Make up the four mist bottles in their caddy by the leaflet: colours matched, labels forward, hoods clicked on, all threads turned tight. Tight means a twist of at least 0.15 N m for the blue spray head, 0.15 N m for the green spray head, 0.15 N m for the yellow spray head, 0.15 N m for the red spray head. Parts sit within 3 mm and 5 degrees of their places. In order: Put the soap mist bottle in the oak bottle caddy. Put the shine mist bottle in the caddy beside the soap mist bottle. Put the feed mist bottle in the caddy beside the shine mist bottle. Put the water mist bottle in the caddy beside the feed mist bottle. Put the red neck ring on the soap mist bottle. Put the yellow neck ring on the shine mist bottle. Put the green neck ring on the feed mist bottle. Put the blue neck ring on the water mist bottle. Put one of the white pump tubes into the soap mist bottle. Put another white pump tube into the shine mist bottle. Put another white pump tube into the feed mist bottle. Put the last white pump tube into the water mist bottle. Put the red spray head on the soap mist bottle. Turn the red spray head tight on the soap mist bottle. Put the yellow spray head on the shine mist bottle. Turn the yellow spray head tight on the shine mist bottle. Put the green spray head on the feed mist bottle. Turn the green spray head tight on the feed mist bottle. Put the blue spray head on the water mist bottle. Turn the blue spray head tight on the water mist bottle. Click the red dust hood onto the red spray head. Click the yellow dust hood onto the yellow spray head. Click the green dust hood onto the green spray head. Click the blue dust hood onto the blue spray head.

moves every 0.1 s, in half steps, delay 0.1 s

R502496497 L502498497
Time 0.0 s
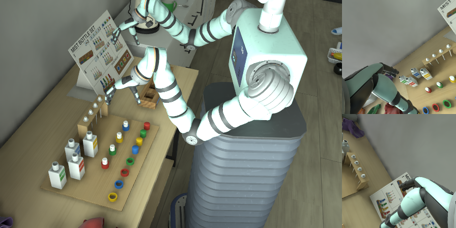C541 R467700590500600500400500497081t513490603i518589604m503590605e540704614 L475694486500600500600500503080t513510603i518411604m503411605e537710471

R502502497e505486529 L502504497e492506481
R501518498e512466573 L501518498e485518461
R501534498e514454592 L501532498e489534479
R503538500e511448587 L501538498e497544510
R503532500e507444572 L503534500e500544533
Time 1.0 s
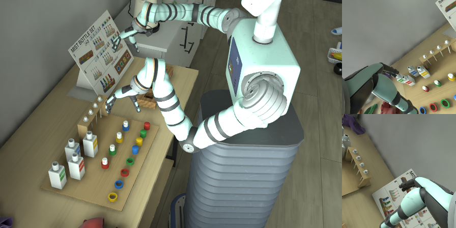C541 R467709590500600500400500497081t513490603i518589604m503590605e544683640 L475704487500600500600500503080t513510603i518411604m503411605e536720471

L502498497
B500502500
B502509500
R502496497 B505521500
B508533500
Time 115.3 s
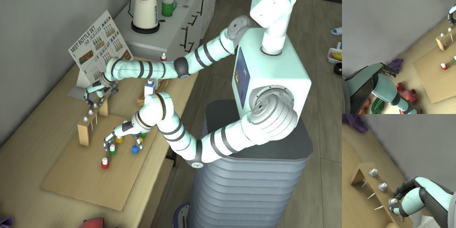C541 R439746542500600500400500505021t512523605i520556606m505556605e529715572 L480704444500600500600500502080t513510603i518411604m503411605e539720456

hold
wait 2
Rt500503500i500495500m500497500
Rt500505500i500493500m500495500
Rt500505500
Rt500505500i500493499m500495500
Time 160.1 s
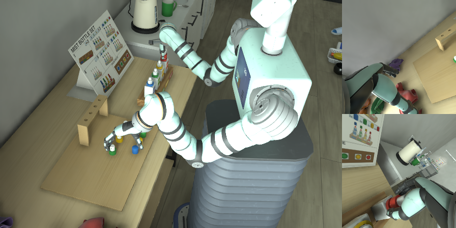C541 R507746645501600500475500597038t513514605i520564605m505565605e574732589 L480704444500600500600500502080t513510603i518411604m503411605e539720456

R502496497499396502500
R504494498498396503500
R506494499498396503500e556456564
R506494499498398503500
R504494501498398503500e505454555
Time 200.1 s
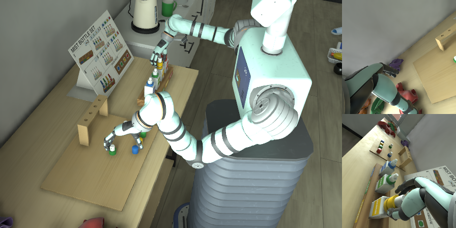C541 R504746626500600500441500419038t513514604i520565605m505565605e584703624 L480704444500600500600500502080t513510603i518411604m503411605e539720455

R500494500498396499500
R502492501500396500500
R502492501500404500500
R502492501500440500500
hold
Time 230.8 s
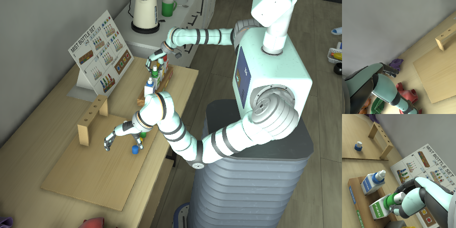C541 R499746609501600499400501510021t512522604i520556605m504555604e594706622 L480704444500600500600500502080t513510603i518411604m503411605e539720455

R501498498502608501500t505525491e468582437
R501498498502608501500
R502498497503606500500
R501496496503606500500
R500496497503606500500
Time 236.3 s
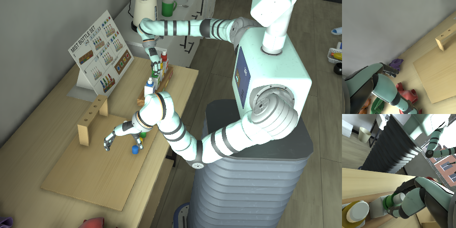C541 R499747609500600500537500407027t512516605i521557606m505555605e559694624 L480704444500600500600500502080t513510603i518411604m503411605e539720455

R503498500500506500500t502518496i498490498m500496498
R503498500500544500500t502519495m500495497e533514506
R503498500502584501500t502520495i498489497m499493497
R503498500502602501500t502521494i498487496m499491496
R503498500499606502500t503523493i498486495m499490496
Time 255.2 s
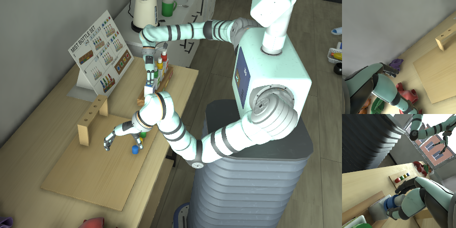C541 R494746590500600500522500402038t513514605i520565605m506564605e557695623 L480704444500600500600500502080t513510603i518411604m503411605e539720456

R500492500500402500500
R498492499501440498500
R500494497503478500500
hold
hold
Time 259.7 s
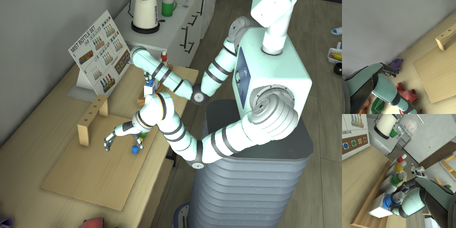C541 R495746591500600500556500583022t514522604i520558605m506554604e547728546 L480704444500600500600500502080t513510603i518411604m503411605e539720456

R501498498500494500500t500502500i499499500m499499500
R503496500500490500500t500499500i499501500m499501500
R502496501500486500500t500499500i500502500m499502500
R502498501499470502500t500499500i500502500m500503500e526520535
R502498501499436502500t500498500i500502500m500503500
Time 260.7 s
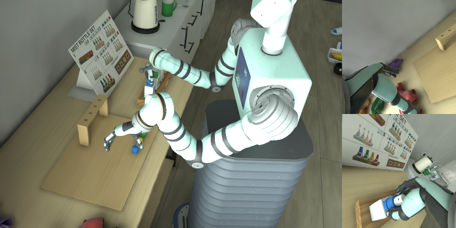C541 R494746591500600502454498589044t513511605i520568606m505567605e571732588 L480704444500600500600500502080t513510603i518411604m503411605e539720456

R501498498496396499500e559410665
R501496498497396500500
R501494498497396500500
R501494496497396500500
R500494497497396500500
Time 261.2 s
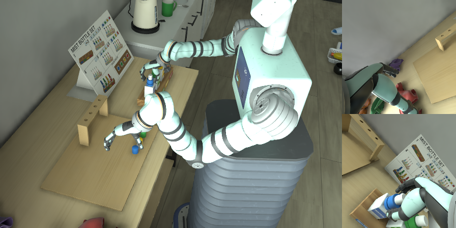C541 R494747591501600502401501511044t513511605i520568606m505567605e583707622 L480704444500600500600500502080t513510603i518411604m503411605e539720456

R498494499497398500500e495418549
R498494499496398502500
R498494499496398502500e465458519
R497492500497398500500
R498492499497396500500e440508489
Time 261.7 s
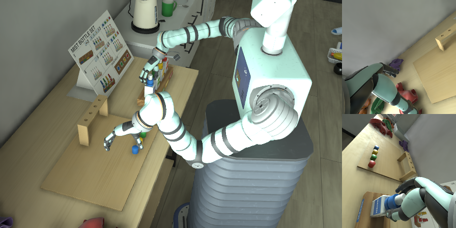C541 R494747591500600501435501424044t513511605i520568606m505567605e576692630 L480704444500600500600500502080t513510603i518411604m503411605e539721456

R500492497497396500500
R501494496498398499500
R501494496500398500500
R501494496500396500500
R501494496500396500500
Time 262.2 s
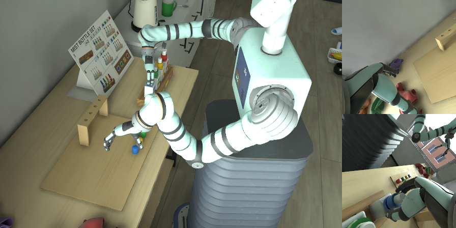C541 R494747591500600500527500404044t513511605i520568606m505567605e556694623 L480704444500600500600500502080t513510603i518411604m503411605e539720456

R501494498503414500500
R501494498503454500500
hold
R502496497500498500500
hold
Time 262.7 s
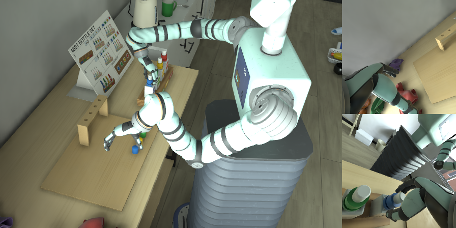C541 R494746591500600500563500422044t513511605i520568606m505567605e547692620 L480704444500600500600500502080t513510603i518411604m503411605e539720456

Rt500506500i500496500m501496501
R501494496i500495500
Rt500506500i500495500m501495500
Rt500505500i500494500m500494500
Rt500504500i500494500m500494500
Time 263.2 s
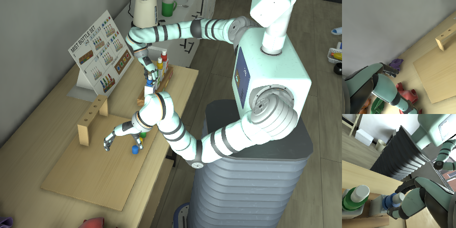C541 R494746590500600500563500422033t513517605i520562606m506562605e547692620 L480704444500600500600500502080t513510603i518411604m503411605e539720456

Rt500504500i500494500m500495500
Rt500505500i500494500m500494500
Rt500500499i500498500m500494500
Rt500499500m500494500
Rt500502499i500497499m500499499
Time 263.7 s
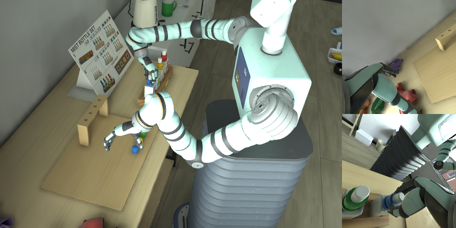C541 R494746590500600500563500422026t513517605i520557606m506554606e547692620 L480704444500600500600500502080t513510603i518411604m503411605e539720456

Rt501512498i499493498m500497498
Rt502523494i499489497m499493496
R502496497500516500500t503530490i498485496m499488495
R502498497500556500500i498485495
R503498500500590500500i497483494
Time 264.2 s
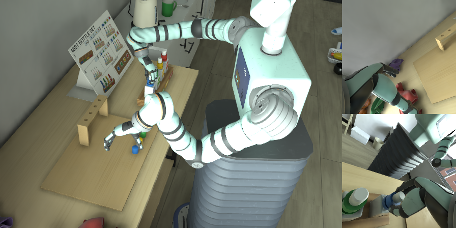C541 R494746590500600500546500411020t512522604i521556606m505552605e551693622 L480704444500600500600500502080t513510603i518411604m503411605e539720456

R503498502500604500500e580512527
R502498501499606502500
R502498501500606503500
R503500500502604501500
R501500498499604502500e568488517
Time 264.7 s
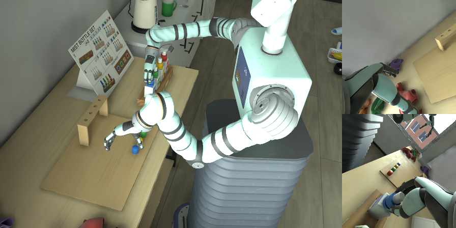C541 R494746591501600501452501412020t510522604i520556605m505552605e572692629 L480704444500600500600500502080t513510603i518411604m503411605e539720455

R503498500499606502500e555494510
R504500498499606502500t507526490
R504500498500604503500e532544482
R504500498500604503500
R501500498502606501500
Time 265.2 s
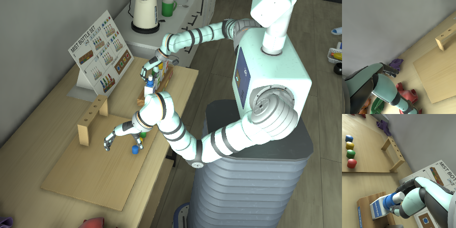C541 R494746591501600500400501492020t510522604i520556605m505552605e583699627 L480704444500600500600500502080t513510603i518411604m503411605e539720456

R501498498502608501500
R502498497502608501500e466600417
R502498497502606501500
R502498497503606500500t507527490
R502498497503606500500
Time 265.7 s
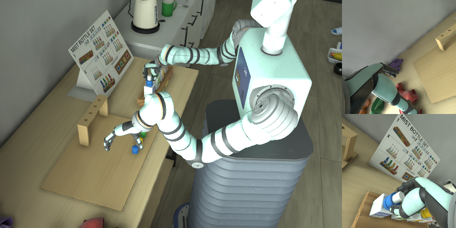C541 R494746592499600499441501581020t511522604i520556605m505552604e574726602 L480704444500600500600500502080t513510603i518411604m503411605e539720456

R501496496503598500500e439572305
R502498494502584497500
R506500492502572497500
R505500494504560498500
R502498497504546498500
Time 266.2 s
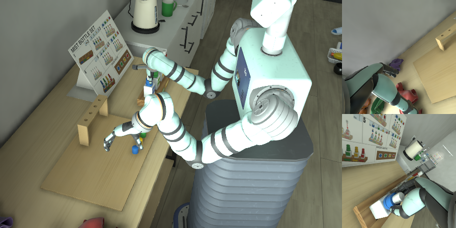C541 R495747591499600499512501599019t509522604i520555605m505552605e559735562 L480704444500600500600500502080t513510603i518411604m503411605e539720456

R502498497501524498500
R502498497t512526490
hold
hold
Rt508516495i498490497m500493497
Rt501503500i500498500m500499500
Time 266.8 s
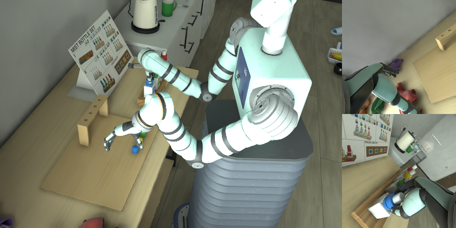C541 R495747591500600500522500598019t508522604i521555605m505553605e557734558 L480704444500600500600500502080t513510603i518411604m503411605e539720456

Rt500499500i500501500m500501500
Rt500499500i500502500m500502500
Rt501499500i499502500m500502500
Rt501498500i500502500m500503500
Rt502493500i499507500m500508500
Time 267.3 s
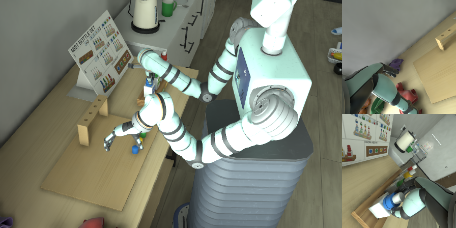C541 R495747591500600500522500597024t507520604i521558606m505555605e557734557 L480704444500600500600500502080t513510603i518411604m503411605e539720456

Rt504492500i500509499m500510500
Rt504494500i499507499
Ri500503500
hold
Rt501500500
hold
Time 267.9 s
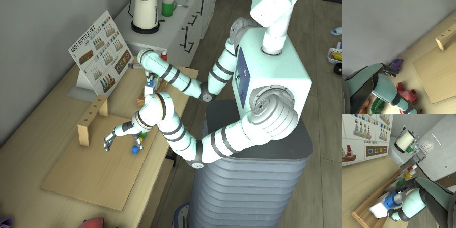C541 R495747591500600500523500597040t512513604i520566605m505565605e557734557 L480704444500600500600500502080t513510603i518411604m503411605e539720456

hold
Rt501501501i500499500
R503494500
R503492500
R501490498500494500500
R501474498500458500500
R501454498502420501500
R503436492500402500500
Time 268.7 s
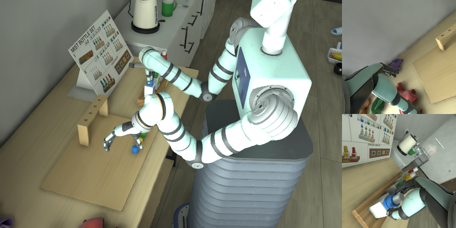C541 R494743590500600500501500600039t513514605i520565605m505565605e561735566 L480704444500600500600500502080t513510603i518411604m503411605e539720456

R503428480498400499500
R500448452500400500500
R498480422500398500500e531480597
R499510408498402499500
R501530404497410500500
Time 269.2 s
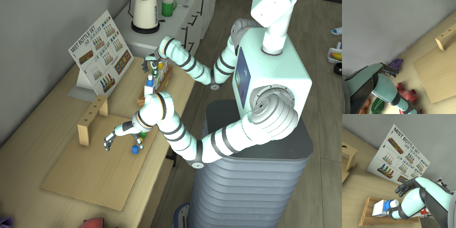C541 R494732578500600502419499559039t513514605i520565605m505565605e569731590 L480704444500600500600500502080t513510603i518411604m503411605e539720456

R503546408496438499500
R502554413496466499500
R500562416497478500500
R499568423497480500500
R500574434497480500500
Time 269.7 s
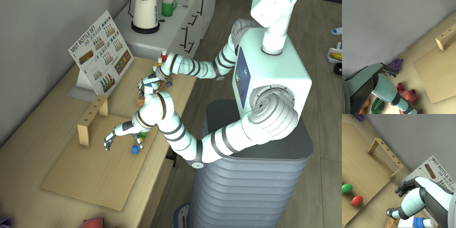C541 R494747554500600501402500519039t513514605i520565605m505565605e570730593 L480704444500600500600500502080t513510603i518411604m503411605e539720456

R502576448497480500500e499496507
R502564468499482502500e496490518
R503546487499484502500
R504524495497488500500
hold
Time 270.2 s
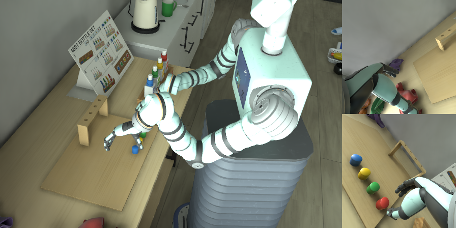C541 R494764545500600501400500502039t513514605i520565605m505565605e570728596 L480704444500600500600500502080t513510603i518411604m503411605e539720456

R501498498
hold
hold
hold
R502514491t500503499i500499500m500499500
R501530486t501511498i499495499m500495499
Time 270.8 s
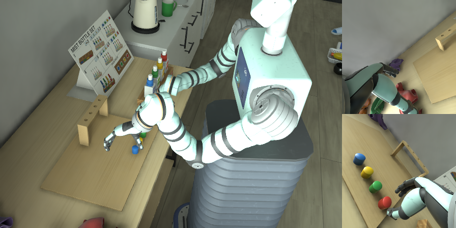C541 R494766544500600500400500501039t513514605i520565605m505565605e570728596 L480704444500600500600500502080t513510603i518411604m503411605e539720456

R500534490t500503500i500498500m500499500
R501532496t500510498i499494499m500495499
R501518498t499495501i500501501m500501501
Ri500501500
hold
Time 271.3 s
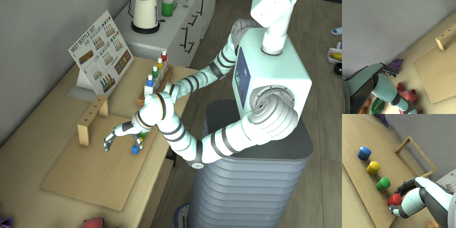C541 R493772543500600500400500501031t513518604i520562605m505563605e571729594 L480704444500600500600500502080t513510603i518411604m503411605e539720456

Rt500497500
Rt500504500i500497500m500497500
Rt500506500i500496500m500495500
Ri500496500m500495500
Rt500505500i500496500m500495500
Rt500505500i500496500m500495500
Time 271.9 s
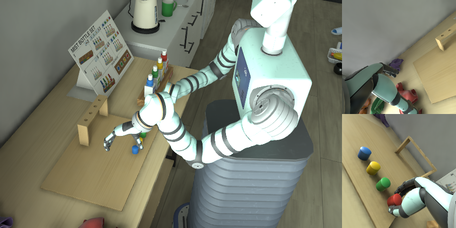C541 R494772543500600500400500501025t512521605i520559605m505559605e571729595 L480704444500600500600500502080t513510603i518411604m503411605e539720456

Ri500496500m500495500
Rt500499500i501500500m500497500
Rt501508498i500497499m500496498
R503498500t502516495i499493498m500493497
Rt503523492i498490497m500491496
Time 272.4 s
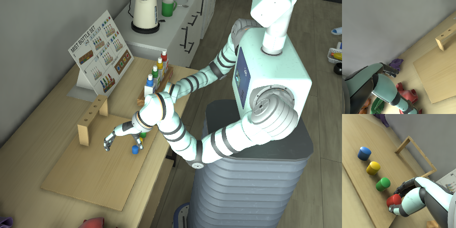C541 R494772543500600500400500501020t513523605i520556605m505555605e571729595 L480704444500600500600500502080t513510603i518411604m503411605e539720456

R503492500t502521492
R501472498502502501500t502521493i498489497m499490496
R502448501500506500500
R504418508500510500500t502520493e494502495
R506394522500514500500e492502494
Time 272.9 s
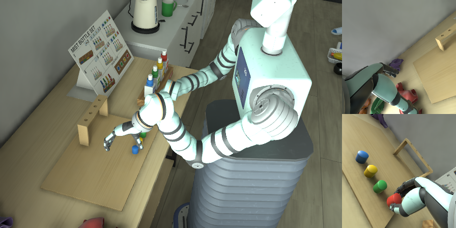C541 R494764543500600500400500504018t513525604i520557605m505555605e570729594 L480704444500600500600500502080t513510603i518411604m503411605e539720456

R509392547500516500500e498500499
R513402568501516498500e504496511
R515416588503516500500
R517430602503516500500
R519442609501516498500
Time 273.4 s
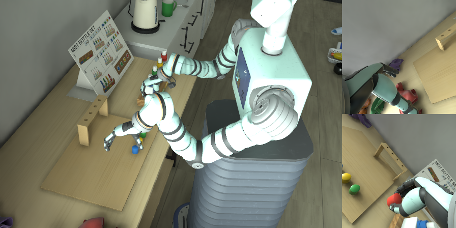C541 R496739561500600500402500519018t513525604i519557605m505554605e573727599 L480704444500600500600500502080t513510603i518411604m503411605e539720456

R521452613500516500500
R520462617502518501500
R520468617503518500500
R522474618501516498500
R520480620501516498500
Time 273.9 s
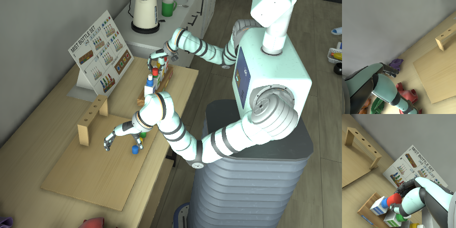C541 R501728593500600499406500533018t513525604i520557605m505554605e585719612 L480704444500600500600500502080t513510603i518411604m503411605e539720456

R520484620503516500500e541478522
R520490620502516501500t501520493e536486513
R520496620502518501500e529488508
R520502617503518500500e521490506
R519512612503516500500e516494502
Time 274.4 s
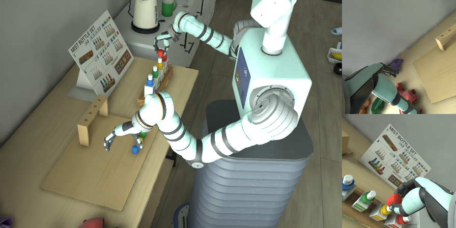C541 R506726626500600499412501547018t512525604i519556605m505554605e594714616 L480704444500600500600500502080t513510603i518411604m503411605e539720456

R518522598503514500500e508500499
R512528565503510500500
R507528533502506501500
R504518511
R503504500503502500500
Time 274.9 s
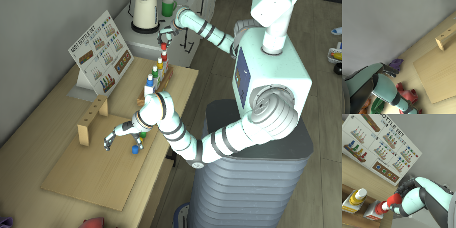C541 R509733646500600499417500555018t512525604i519556605m505554605e595715615 L480704444500600500600500502080t513510603i518411604m503411605e539720456

R502498497
hold
hold
R504502498501500506500
R507508498501500508500
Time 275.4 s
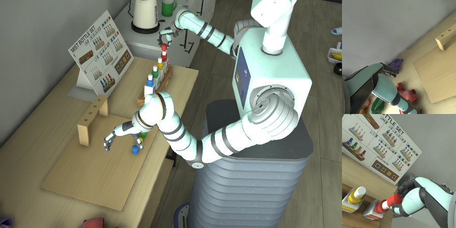C541 R509734646500600500417500556018t512525604i519556605m505554605e596716614 L480704444500600500600500502080t513510603i518411604m503411605e539720456

R507512498
R504514498
R501518498
R501520498
R502518497
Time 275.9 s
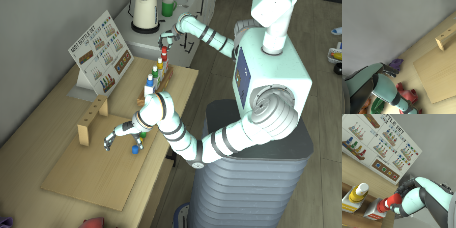C541 R510739646497600500417497556018t512525604i519556605m505554605e598718611 L480704444500600500600500502080t513510603i518411604m503411605e539720456

R502516497
R501514498
R501516498
R501508498
R501498498
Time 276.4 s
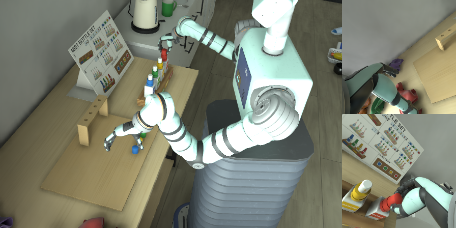C541 R510741645496600501417496556018t511525604i519556605m504555605e598719610 L480704444500600500600500502080t513510603i518411604m503411605e539721455

R502498501
hold
hold
hold
hold
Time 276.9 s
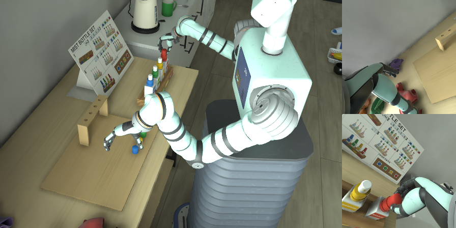C541 R510741645496600501417497556018t511525604i520556605m504555605e598718610 L480704444500600500600500502080t513510603i518411604m503411605e539720456

R501498498t502515495i499491497m500492497
Rt501505499i500497499m500497499
R503496500t500499500i500501500m500501500
R504490498t500499500i500502500
R502472497t500499500i500502500m500502500
R500456490502498501500t500498500i500502500m500502500
R495454461500492500500t500494500i500505500m500506500e494494508
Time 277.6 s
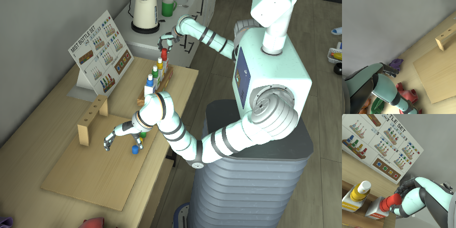C541 R510737645497600501417497556022t511523604i520559605m504557605e598717612 L480704444500600500600500502080t513510603i518411604m503411605e539720456

R489460426500488500500t501492500i500506500
R482472397500486500500t501494500i500504500m501505500
R478484379498482499500i500501500
R477494373498482499500t501499500e473518486
R478498372498482499500e465522480
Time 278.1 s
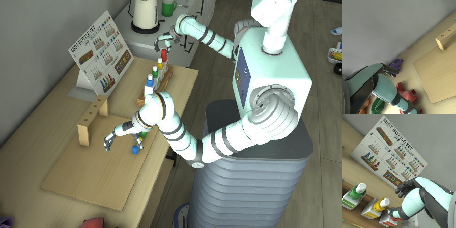C541 R505730621497600501411497545035t512516604i520564605m505563605e594719611 L480704444500600500600500502080t513510603i518411604m503411605e539720456

R477502370498480499500e460524476
R477506370498480499500e454524472
R478508372498482499500
R478510372498482499500
R477514373498480499500
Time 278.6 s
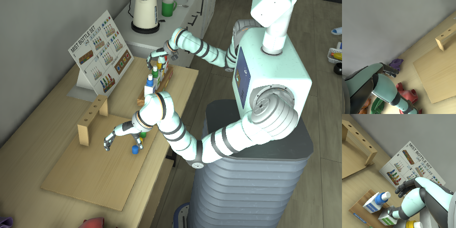C541 R499733586498600501404498529035t513515604i520563605m505563605e581726602 L480704444500600500600500502080t513510603i518411604m503411605e539720456

R477516373498480499500
R477520373498482499500
R479522374500482500500
R479528377499480502500
R481534378497480500500
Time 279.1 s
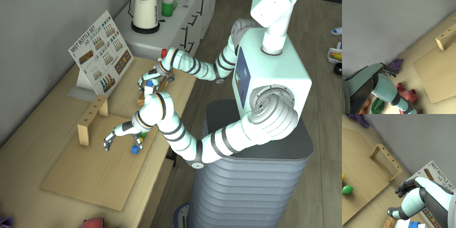C541 R493739552499600501401499512035t513515604i520563605m505563605e567732586 L480704444500600500600500502080t513510603i518411604m503411605e539720456

R480542383498482499500
R479552390498482499500e458500462
R485566409498482499500e470494484
R491576437499484502500e482494496
R496566469499488502500e493494509
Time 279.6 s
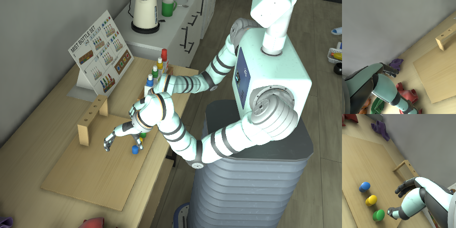C541 R487754523500600501400500495035t513515604i520563605m505563605e558732577 L480704444500600500600500502080t513510603i518411604m503411605e539720456

R501550493497492500500
R502526501
hold
R502500501
hold
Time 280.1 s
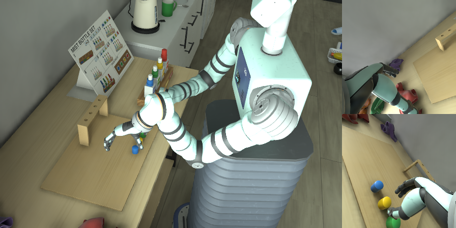C541 R487764520500600500401500490035t513515604i520563605m505563605e558732579 L480704444500600500600500502080t513510603i518411604m503411605e539720456

R501500498
R503514492
R503530487
R503534490
R502532497
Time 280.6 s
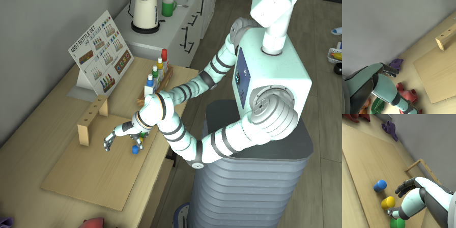C541 R487769519500600500401500490035t513515604i520563605m505563605e559732578 L480704444500600500600500502080t513510603i518411604m503411605e539720456

R503518500
hold
R502498501
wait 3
Rt500505500i500495500m500495500
hold
